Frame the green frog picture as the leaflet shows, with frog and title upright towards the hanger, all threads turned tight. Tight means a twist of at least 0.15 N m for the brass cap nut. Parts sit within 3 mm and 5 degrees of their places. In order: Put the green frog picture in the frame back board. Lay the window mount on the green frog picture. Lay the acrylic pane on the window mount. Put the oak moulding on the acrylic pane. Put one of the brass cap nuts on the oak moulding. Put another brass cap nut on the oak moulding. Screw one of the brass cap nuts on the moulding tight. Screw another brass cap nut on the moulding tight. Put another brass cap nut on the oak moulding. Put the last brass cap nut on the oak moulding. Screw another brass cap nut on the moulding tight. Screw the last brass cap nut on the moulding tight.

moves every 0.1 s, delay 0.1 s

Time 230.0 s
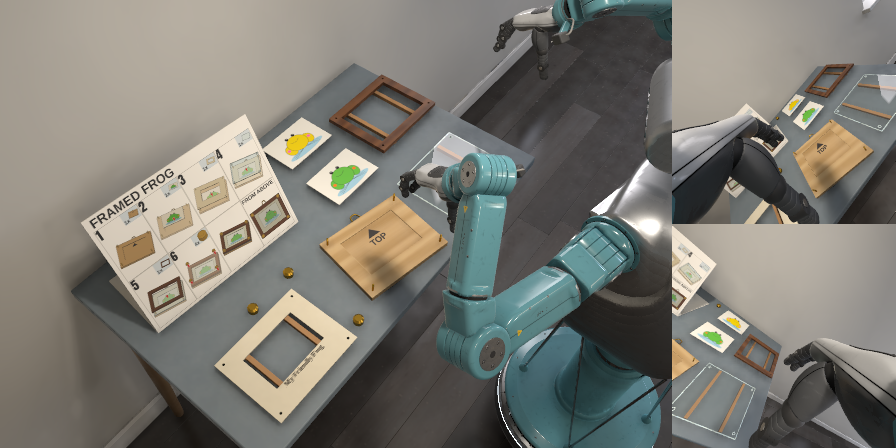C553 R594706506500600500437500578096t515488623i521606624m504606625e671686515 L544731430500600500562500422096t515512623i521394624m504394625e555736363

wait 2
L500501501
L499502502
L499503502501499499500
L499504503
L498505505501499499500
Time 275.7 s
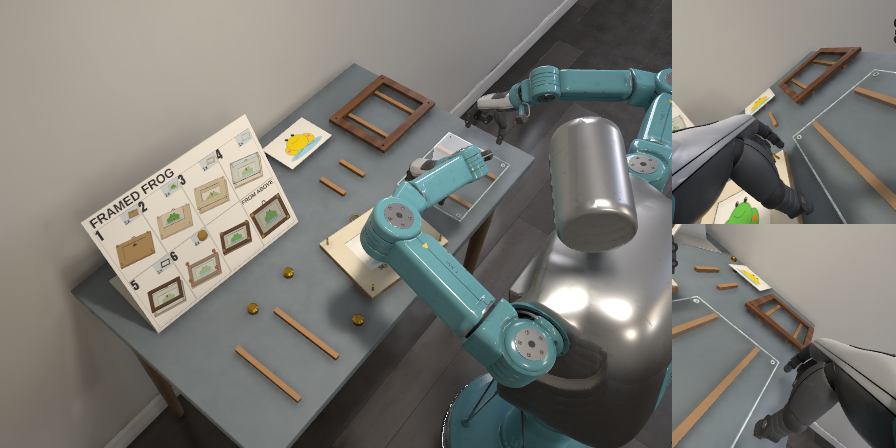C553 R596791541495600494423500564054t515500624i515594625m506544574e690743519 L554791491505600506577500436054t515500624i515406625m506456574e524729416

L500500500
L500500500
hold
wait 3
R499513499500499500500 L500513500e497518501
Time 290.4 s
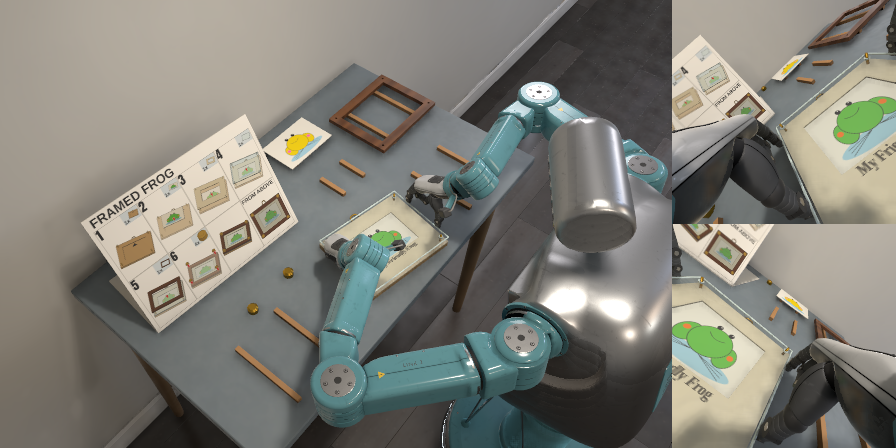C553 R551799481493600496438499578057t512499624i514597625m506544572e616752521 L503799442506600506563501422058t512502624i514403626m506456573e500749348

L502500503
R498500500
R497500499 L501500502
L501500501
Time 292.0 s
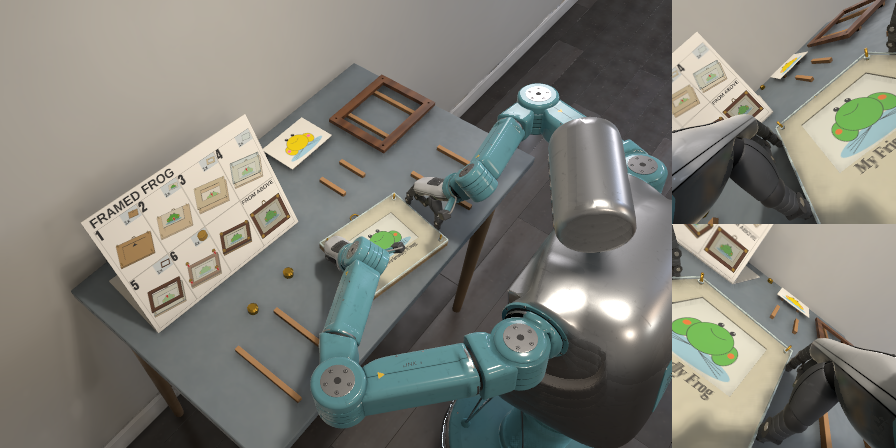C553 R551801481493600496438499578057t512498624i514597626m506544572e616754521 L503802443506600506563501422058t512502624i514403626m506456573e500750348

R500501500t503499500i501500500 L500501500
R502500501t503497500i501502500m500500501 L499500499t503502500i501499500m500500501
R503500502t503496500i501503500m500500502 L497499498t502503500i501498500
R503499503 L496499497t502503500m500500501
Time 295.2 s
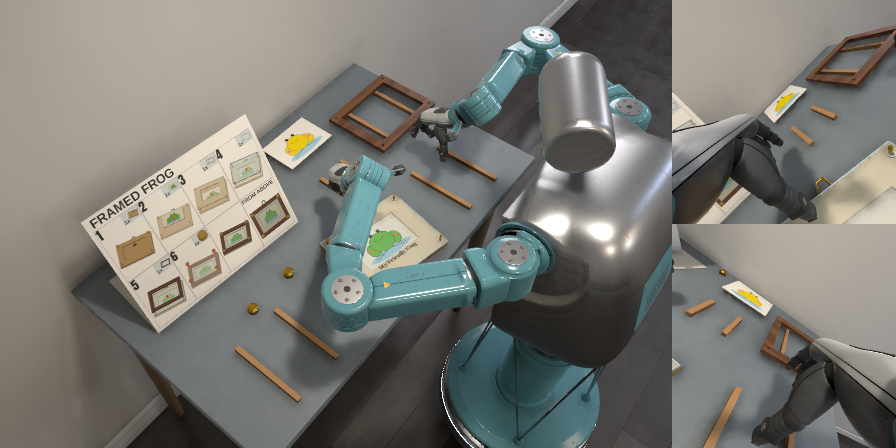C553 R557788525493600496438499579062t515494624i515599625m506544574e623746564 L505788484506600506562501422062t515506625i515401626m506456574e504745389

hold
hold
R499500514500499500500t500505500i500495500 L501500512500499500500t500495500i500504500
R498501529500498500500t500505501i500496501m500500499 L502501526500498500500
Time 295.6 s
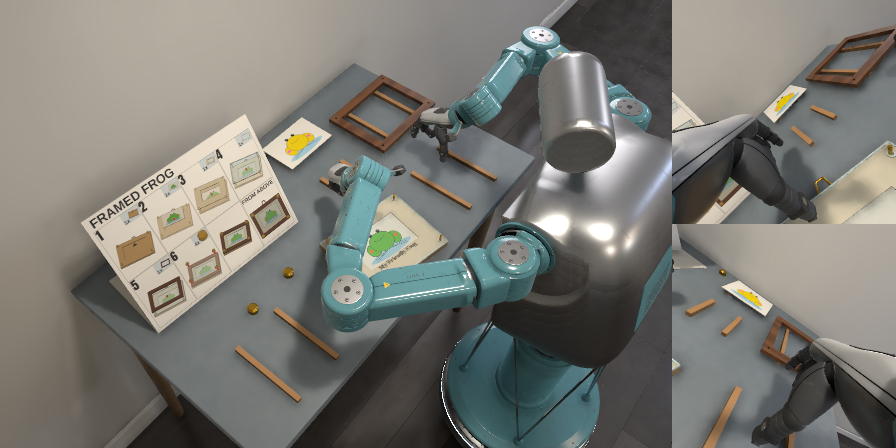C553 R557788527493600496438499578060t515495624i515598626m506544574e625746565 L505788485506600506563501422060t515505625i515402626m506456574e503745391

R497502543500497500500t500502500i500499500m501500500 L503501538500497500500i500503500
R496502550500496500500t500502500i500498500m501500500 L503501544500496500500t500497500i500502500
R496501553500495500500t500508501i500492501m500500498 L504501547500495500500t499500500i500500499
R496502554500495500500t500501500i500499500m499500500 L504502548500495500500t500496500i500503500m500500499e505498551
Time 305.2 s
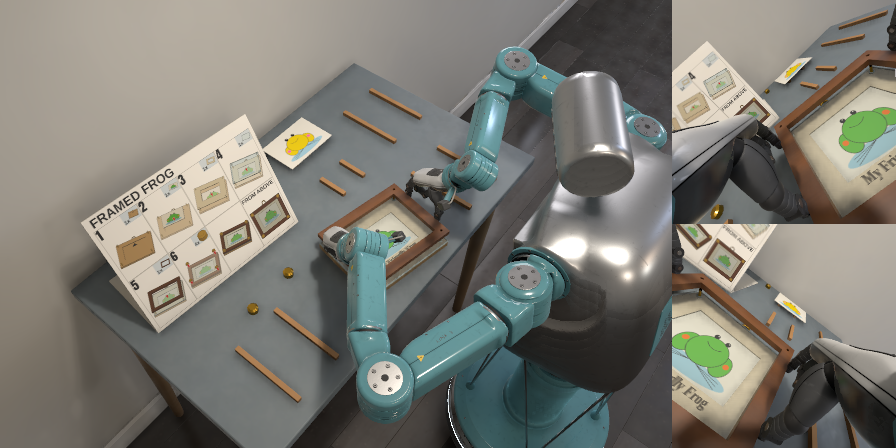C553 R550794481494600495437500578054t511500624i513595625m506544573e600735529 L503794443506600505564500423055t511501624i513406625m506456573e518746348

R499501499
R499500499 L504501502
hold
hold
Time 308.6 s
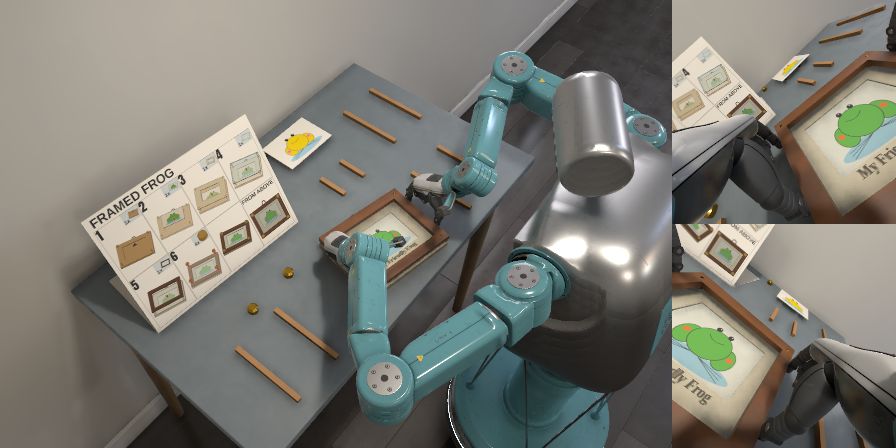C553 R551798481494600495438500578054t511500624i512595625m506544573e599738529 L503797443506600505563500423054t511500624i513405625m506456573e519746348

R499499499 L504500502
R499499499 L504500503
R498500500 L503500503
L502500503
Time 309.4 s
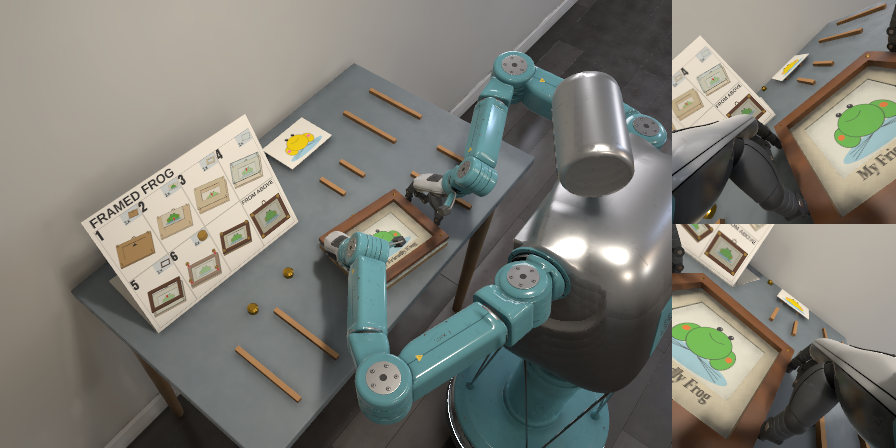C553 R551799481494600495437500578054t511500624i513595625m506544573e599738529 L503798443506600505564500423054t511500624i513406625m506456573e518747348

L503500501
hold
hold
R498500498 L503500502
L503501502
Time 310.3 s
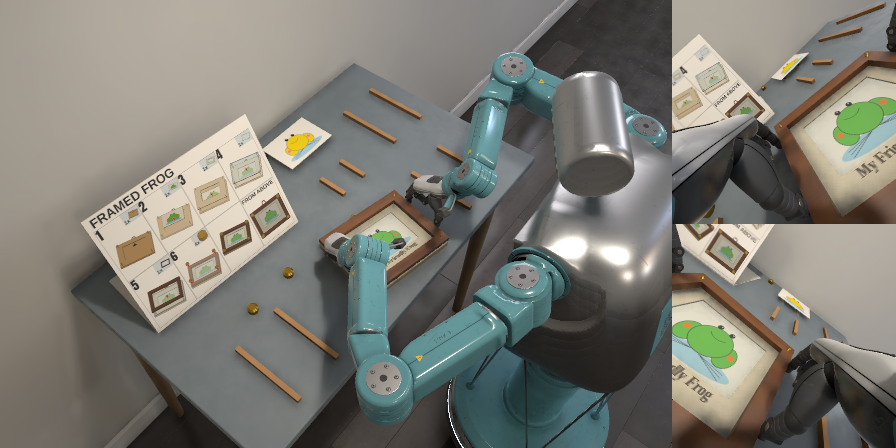C553 R551800481494600495437500578054t511500624i513595625m506544573e599739529 L503799443506600505564500423054t511500624i513406625m506456573e518747348

R500500500t504499500i503500500 L501501500t504501500i502500500m500500501
R502500501t504497500i503502500m500500501 L499500499t504502500i502498500
R504499502t503496500i502503500 L497500497t504503500i502497500m500500501
R504498503 L497499497t503503500m500500501
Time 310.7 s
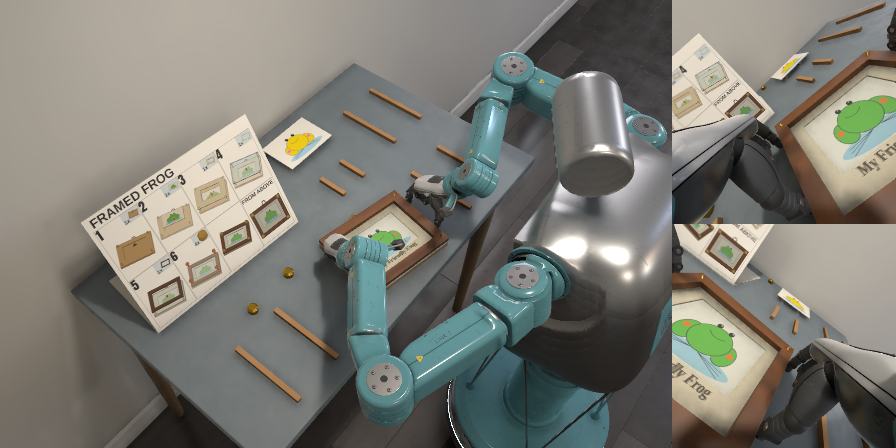C553 R552800482493600494437500578057t514498624i515597625m506544574e600739530 L502799442506600505563500422057t514502624i515404625m506456573e519747347

R503495503 L497495497t502503500i501498500
R502490502 L497489498
R501480502 L498480498
R501472501 L499472499
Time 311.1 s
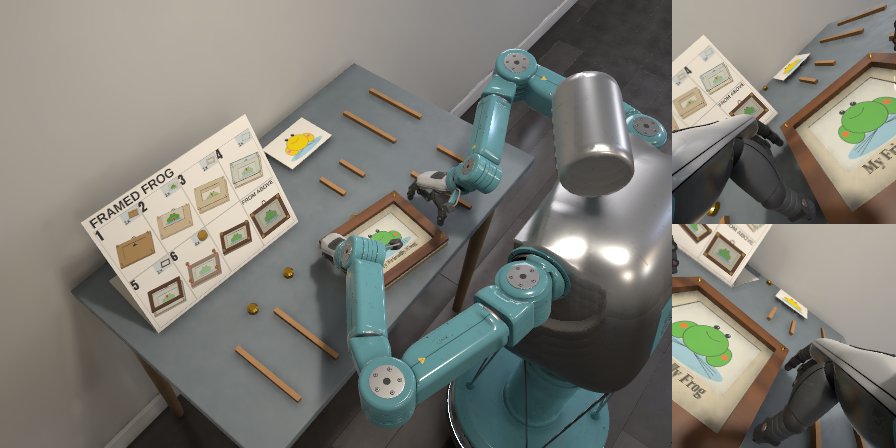C553 R553795483493600494437500578060t515496624i515598625m506544574e601736532 L501794441506600505563500422061t516505624i515402625m506456574e519746346

R501473500 L500473500t500499500
R501479500e502485499 L500478500i500501500
R500488500 L500488500
hold
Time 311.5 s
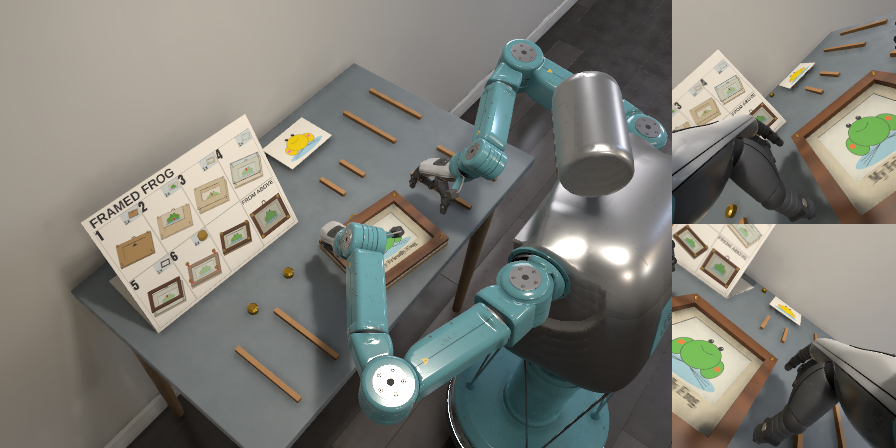C553 R553786483493600494437500578060t515496624i515598625m506544574e602731532 L501785441506600505563500422059t516504624i515403625m506456574e519744347

hold
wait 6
R500500501
hold
R500500501
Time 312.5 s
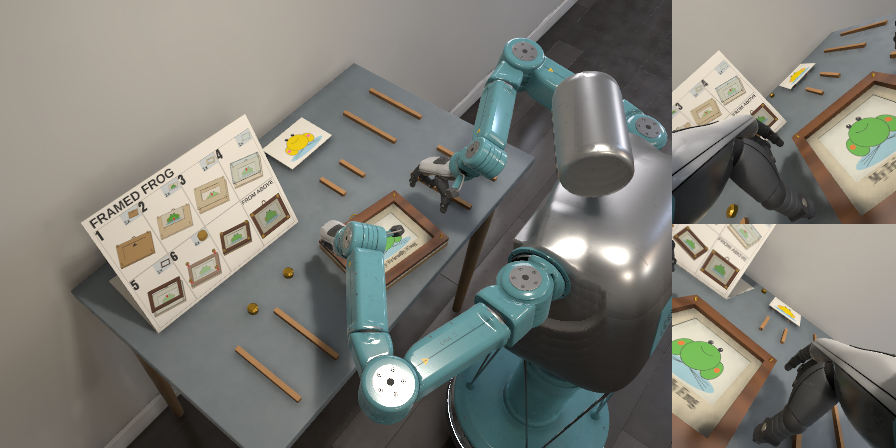C553 R553786483493600494437500578060t515496624i515598625m506544574e603731532 L501785441506600505563500422059t516504624i515403625m506456574e519744347

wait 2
Li500499500m500500501
Lt499502500i502497500m499500511
Lt499505500i505494500m498486535
Lt500507499i507493499m499463546
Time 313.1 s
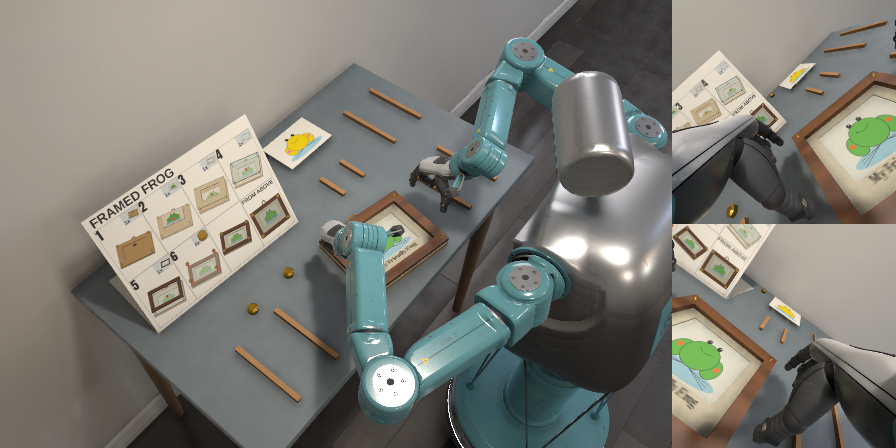C553 R553786483493600494437500578060t515496624i515598625m506544574e603731532 L501785441506600505563500422064t515506624i518399625m505455590e519744347

Lt500506499i506495499m501443536
Lm502457515
Lm502474502
Lm501489499
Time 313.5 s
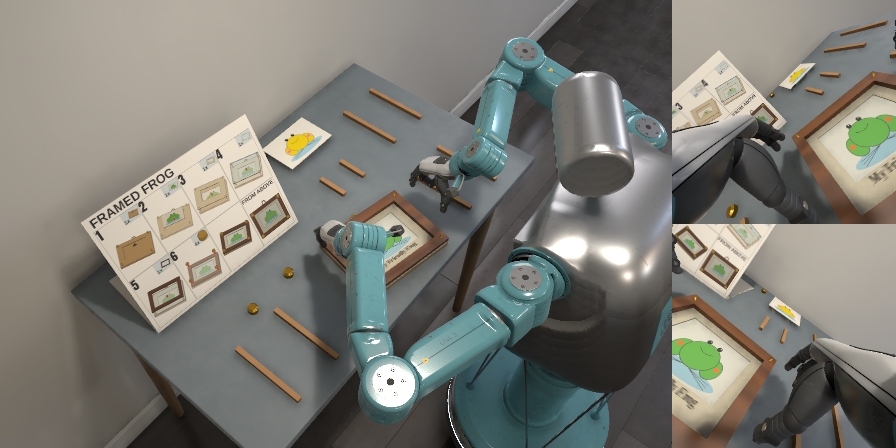C553 R553786483493600494437500578060t515496624i515598625m506544574e603731532 L501785441506600505563500422096t515512623i524394624m506400626e519744347

hold
hold
Lm500499500
Rt501499500i502502500m499500508
Rt501496500i505505500m499507528
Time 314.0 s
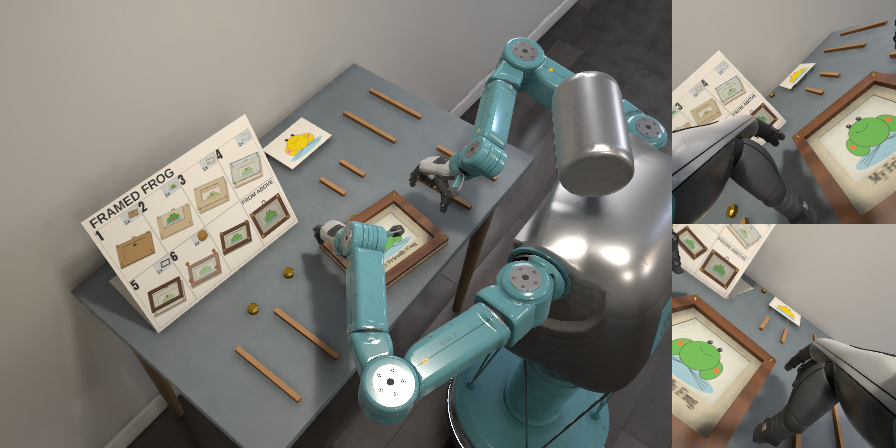C553 R553786483493600494437500578061t515495624i516599625m506543580e603731532 L501785441506600505563500422096t515512623i524394624m507394625e519744347

Rt500493499i507507499m499534545
Rt500494499i507505499m501557539
Rt500496499i502502499m501546521
Rt500498500i502503499m501528503
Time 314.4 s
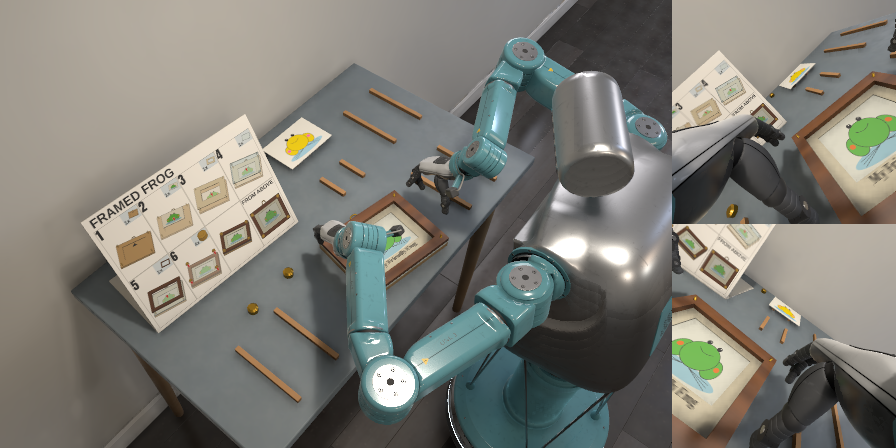C553 R553786483493600494437500578094t515489623i523603625m506593626e603731532 L501785441506600505563500422096t515512623i524394624m507394625e519744347

Ri501503499m500514500
Rm500508500
hold
B500501503
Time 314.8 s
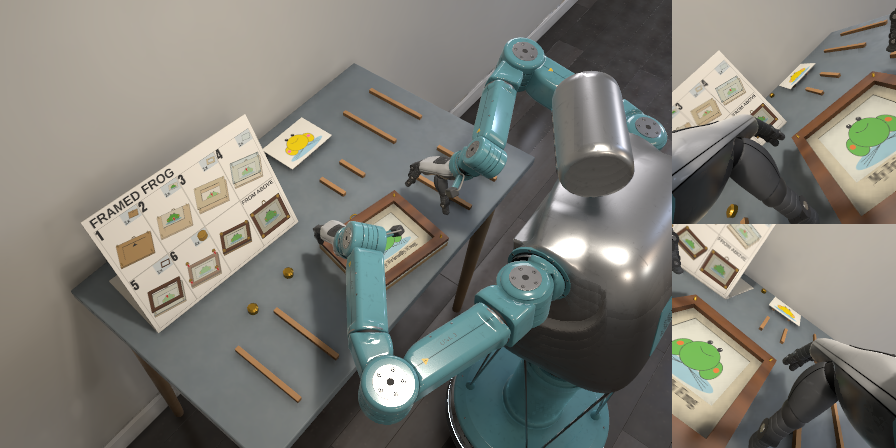C553 R553786483493600494437500578096t515488623i524605625m506606626e603731532 L501785441506600505563500422096t515512623i524394624m507394625e519744347

B498505513
B495512529
B492519545
R499500498501500500500 B489524557
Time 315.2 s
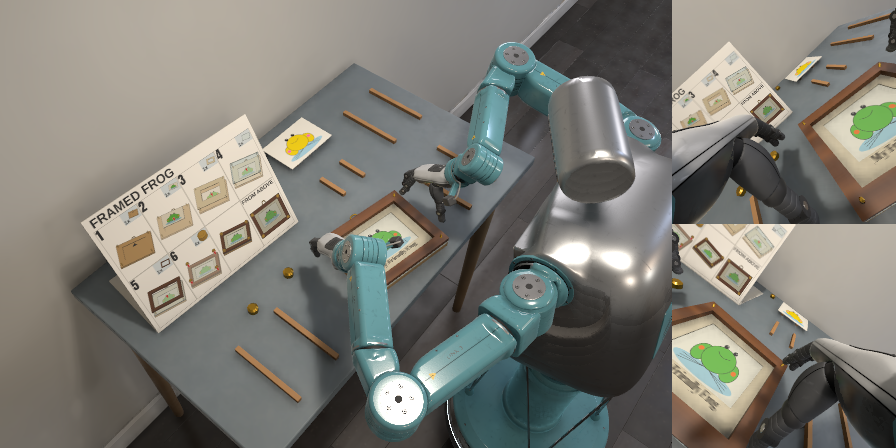C553 R546786471494600494431500572096t515488623i524605625m506606626e592731524 L498785425505600505569500428096t515512623i524394624m507394625e524744332

R500500499 B488526563
B488526563
B489524559
B491520550
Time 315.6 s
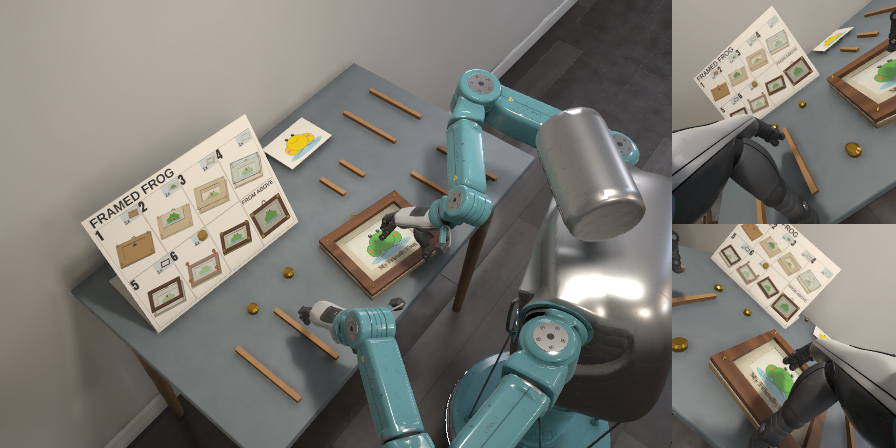C553 R535786439495600493418500557096t515488623i524605625m506606626e570731500 L497785384504600507582500443096t515512623i524394624m507394625e541744299

B493515537
B496508521
hold
hold
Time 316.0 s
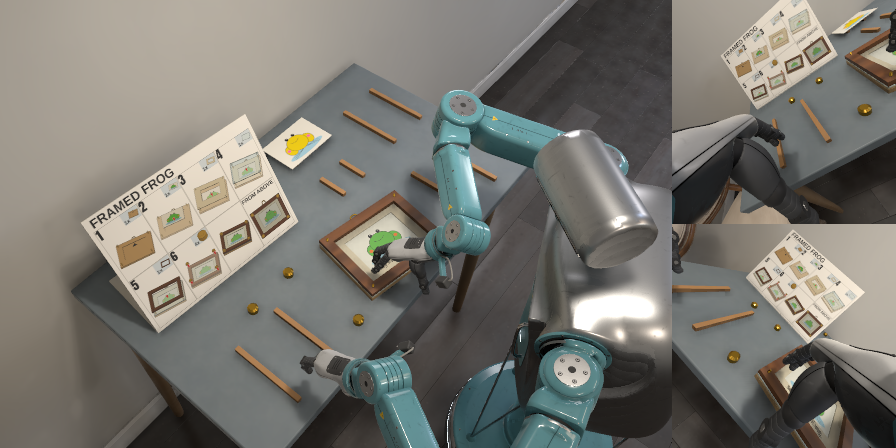C553 R533786427496600493414500551096t515488623i524605625m506606626e563731489 L499785369504600507586500449096t515512623i524394624m507394625e549744287

hold
hold
hold
hold
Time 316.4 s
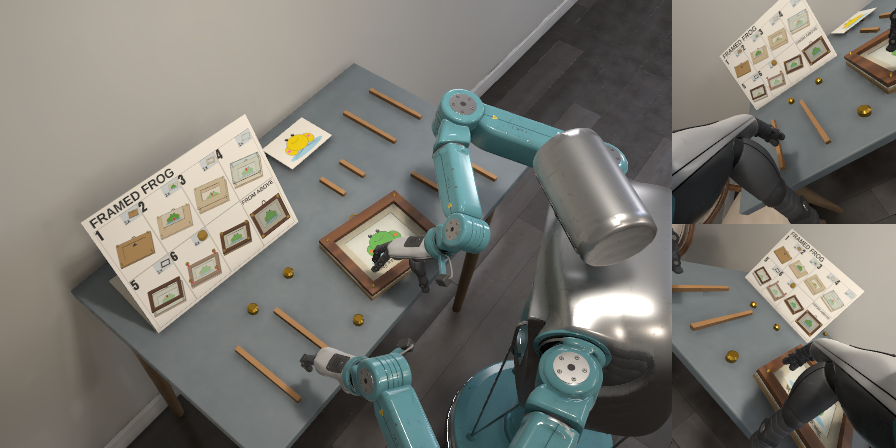C553 R533786427496600493414500551096t515488623i524605625m506606626e563731490 L499785370504600507586500449096t515512623i524394624m507394625e548744287

R496501498500498500500t500502501i500497501m500498500 L495501512t500493502i500502501m500502500
R492501495501495500500t500507502i500492501m500493500 L490501525500499501500t500487501i500508501m500508500
R489502493502493500500t500511502i500488501m500489500 L486502537499499502500t500484501i500511501m500512500
R487501491502491501500t500512501m500489500 L484502543499499502500t500488500i500512500m500512500
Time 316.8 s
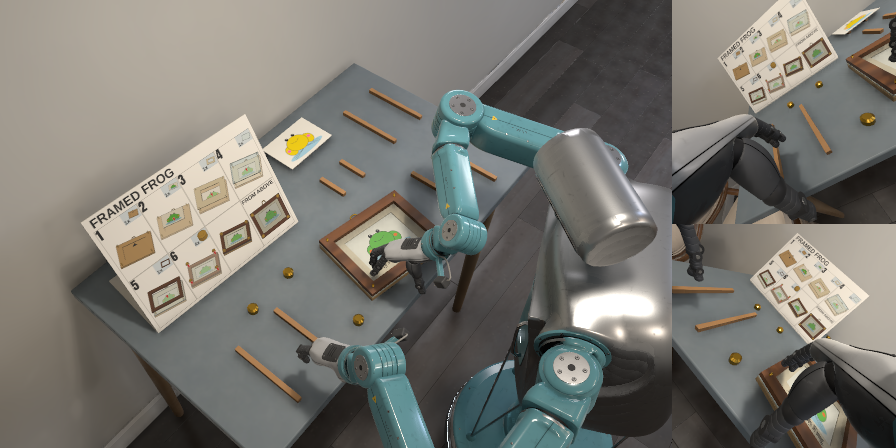C553 R529787424496600495410499544084t515496625i523593627m506597626e562731489 L494786382502600506586501450078t515498624i524404626m507404625e539746295

R486501491502491501500t500509500i500496498m500489500 L483502546499498502500t500489500i500511500m500512500
R486502491501491501500i500494499m500488500 L482502547500498502500t500488500i500511500m500512500
R486502490501490501500t500505499i500491500m500488500 L482502547500498502500t500488500i500512500m500512500e472502544
R486502490502490501500t500508500i500489500m500488500 L482502547499499503500t500489500i500511500m500512500e476500545
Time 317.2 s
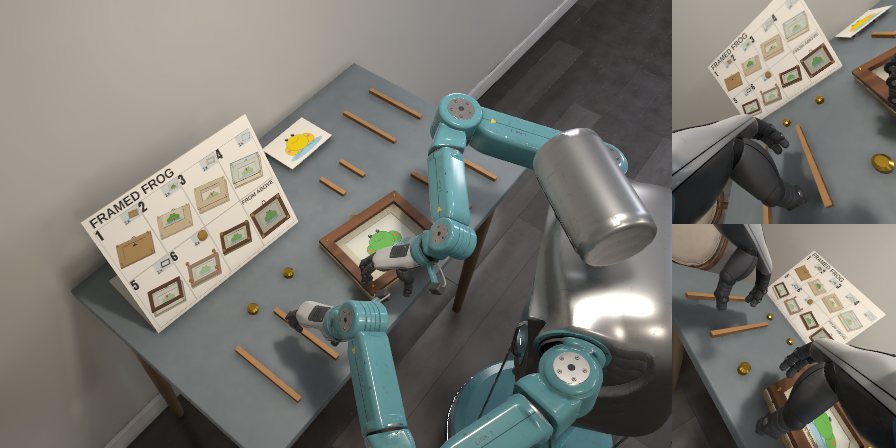C553 R523787420496600497405497530063t515505625i524585626m506582626e562731487 L487787402500600505588502452050t515484625i524419626m507419625e525748314

R486502491502491501500t500509500i500490500m500488500 L482502547499499503500t500492500i500511500m500512500
R486502491501491501500t500509500i500489500m500495500 L482502547500498502500t500499500i500501500m500502500
R486502491501491501500t500509500i500495500m500495500 L482502547500498502500i500502500m500501500
R486502491501491501500t500510500i500495500 L482502546500499503500t500500499i500502500m500501500
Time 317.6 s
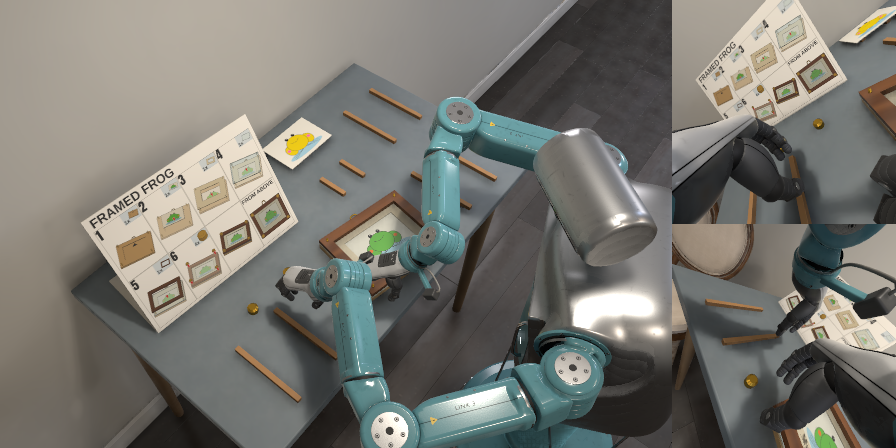C553 R518788417495600498402495519044t515515625i523574626m506574626e561732485 L480788420498600504589504454041t515480625i524424626m507425626e518749335

R487502490501490502500t500501499i500496499m500496499 L482503546500499503500t500493499i500506499m500506499
R487502491501491502500t501506499i500494499m500495499 L483503545499499503500t500498500i500502500m500502500e498497549
R489501493501493501500t500501500i500499500m501500500 L485502539t500497500i500502500m500502500e501495543
R491501494501494501500t500507499i500498500m500499500 L488501530500499502500t500501500i500500501m500499500
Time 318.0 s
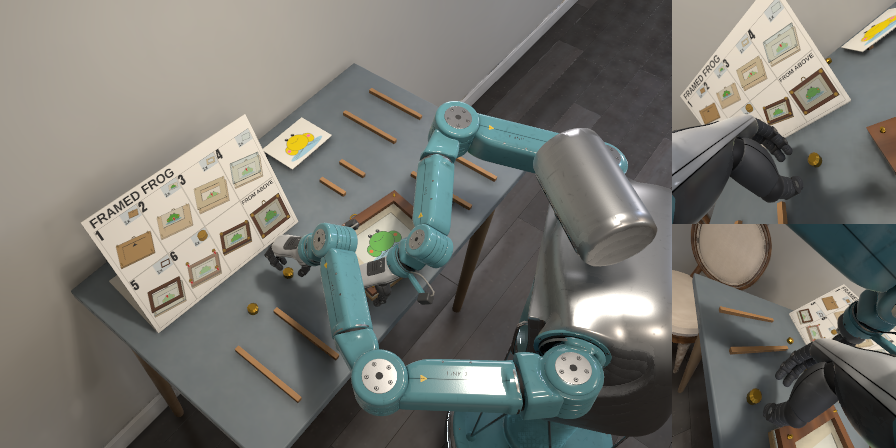C553 R512789413493600500400493504033t515521624i524569625m507570625e560733483 L472789441495600503589505455033t515477624i524429625m507429625e517748356

R495501496t500501500i500502500m500502500 L493500516t500501500
hold
Li500500499
Lm500501500
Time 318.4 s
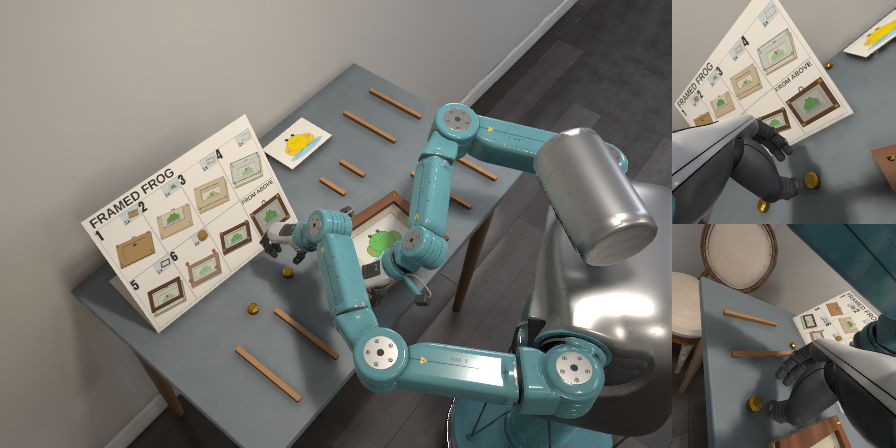C553 R511789412493600500400493503033t515523624i524571625m506571625e560733482 L471789443494600503589507456034t515478624i523429626m507428625e518748361

hold
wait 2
R500511499500499500500 L499512500
R500523499e498510498 L499523500
R499529500e498512498 L499529499
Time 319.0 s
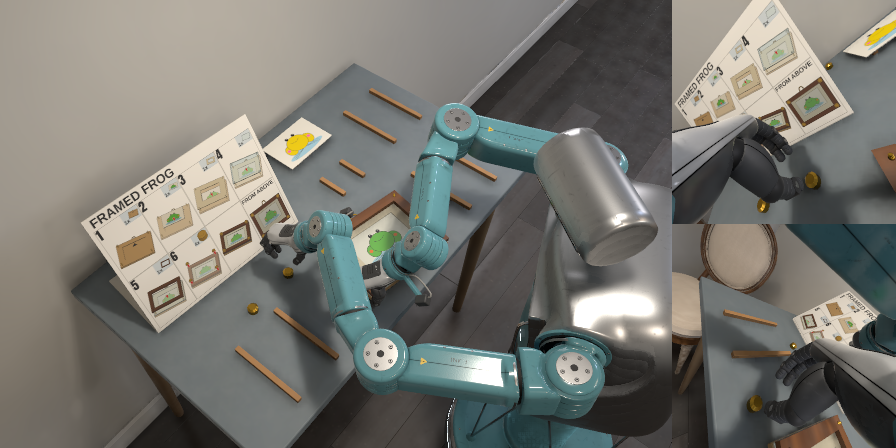C553 R511792412493600500400493502034t515523624i524571625m506571625e560735482 L471792443494600503589507456034t515478624i524429625m507429625e518750361

R499527500 L499528499
R500521500 L500522500
R500515500t500502500i500498500m500498500 L500515500t500498500i500502500m500502500
R500509500t500505500i500493500m500492500 L500509500t500493500i500507500m500505500
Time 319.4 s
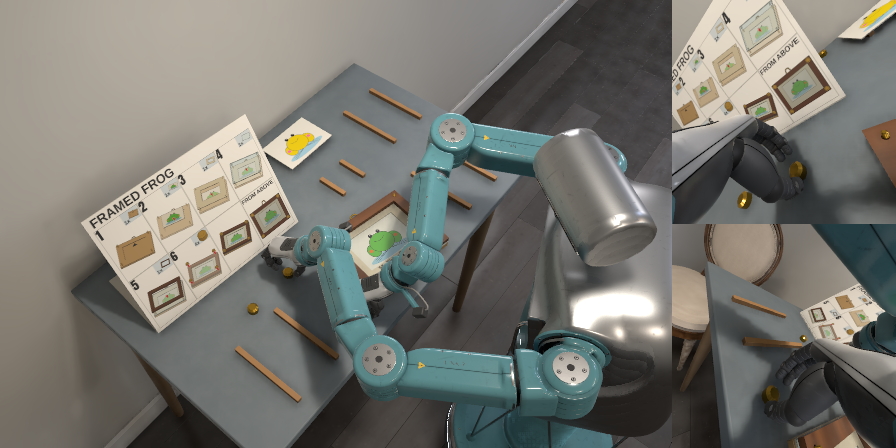C553 R510803412493600500400493502033t515523624i524571625m506571625e559741481 L471804443494600503589507456033t515477624i524429625m507429625e518755361

Rm500496500 L500504500t500491500i500509500
R500501500t500504500m500496500 L500501500t500496500i500504500m500505500
Rt500504500i500496500m500496500 Lt500497500i500503500m500505500
Rt500504500 Lt500499500i500501500m499500500
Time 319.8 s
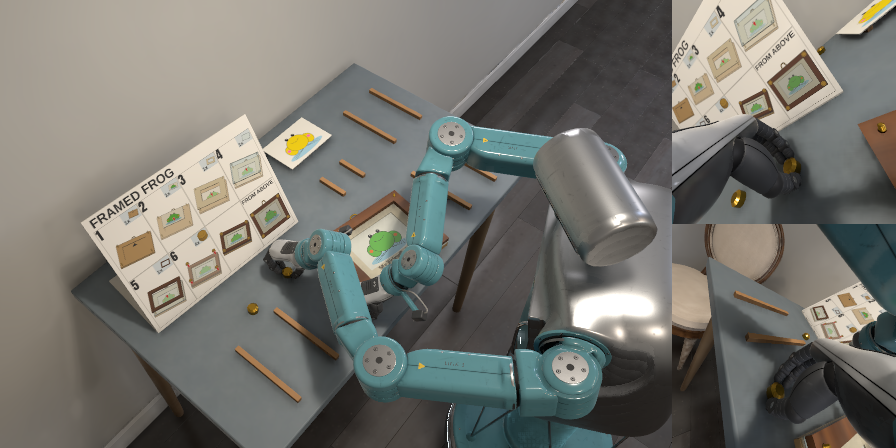C553 R510804412493600500400493502023t515527624i524564625m506565625e559741481 L471804443494600503589507456021t515471624i524435625m507435625e519756361

Rt499500500i500501500m500500501 Lt501495499i500503499m500500499
Rt500504499i500499499m500500499 Lt501491498i499504499m500502499
Rt500508498i499497499m500497499 Lt501490497i499505498
Rt501511497i499495499m500495498 Li499506499m500504499
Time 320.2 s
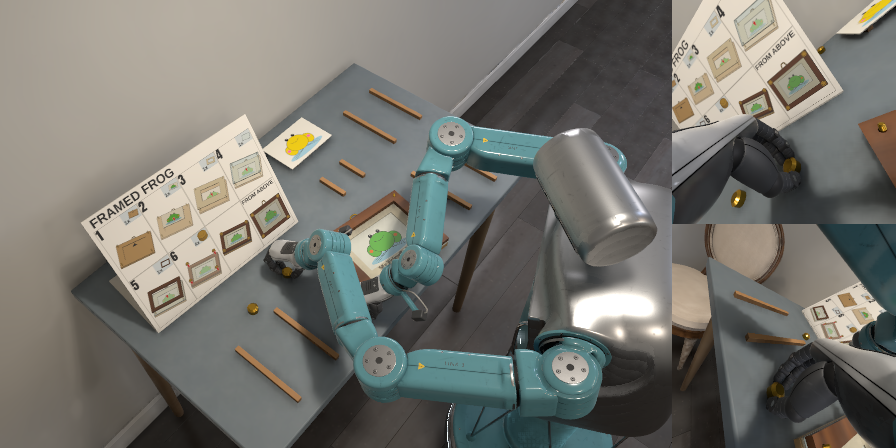C553 R510804412493600500400493502020t515529624i524564625m506564625e559741481 L471805443494600503589507456018t515469624i524436625m506436625e519756361

Lt501491498
Ri500494499m500495498 Lt500493499
R500497500t501509498 L500497500t500495499i499505499m500502500
R500492500i499494498 L500492500m500502499
